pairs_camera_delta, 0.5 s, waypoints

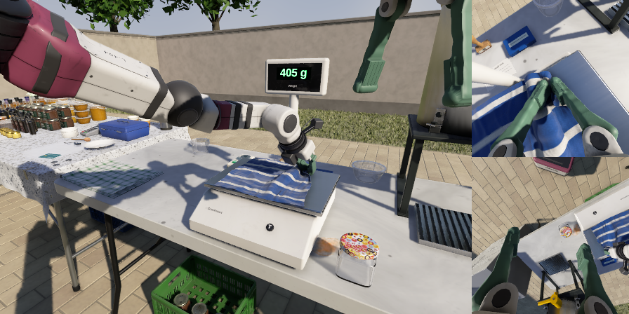R 177 -74 272, 2 94 35, -26 -33 91, 100. L 208 33 744, 49 57 66, 66 25 -70, 4. Camera 415, -2 -94 -35

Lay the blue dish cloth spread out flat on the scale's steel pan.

R: position x=+0 y=+0 z=+1 | L: position x=-1 y=+2 z=+1 rotation rx=-0.2 ry=-0.1 rz=+0.2 grip=+32
